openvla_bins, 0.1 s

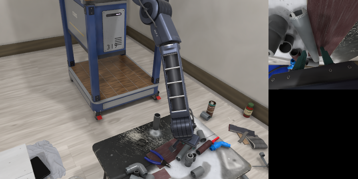R 264 265 1107, 31 52 80, -79 -33 52, 45. Camera 1118, 4 -82 -57

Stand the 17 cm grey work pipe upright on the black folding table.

128 128 128 128 128 128 35
